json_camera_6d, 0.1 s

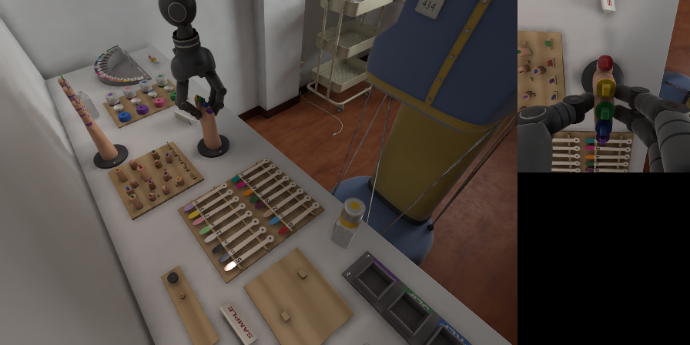R -155 -179 760, 6 65 76, 80 -48 35, 21, tips 0 -22 176, 15 21 178, -15 22 178. Base. Camera 1365, -5 -66 -75
{"arm": {"position": [-0.155, -0.179, 0.760], "rotation": [-0.591, -0.592, 0.548, 0.805, -0.481, 0.348], "gripper": 0.021, "thumb": [0.000, -0.022, 0.176], "index": [0.015, 0.021, 0.178], "middle": [-0.015, 0.022, 0.178]}, "base": [0.000, 0.000, 0.000]}

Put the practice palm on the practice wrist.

{"arm": {"position": [-0.155, -0.179, 0.760], "rotation": [-0.591, -0.592, 0.548, 0.804, -0.482, 0.347], "gripper": 0.024, "thumb": [0.000, -0.024, 0.176], "index": [0.015, 0.023, 0.178], "middle": [-0.015, 0.024, 0.178]}, "base": [0.000, 0.000, 0.000]}
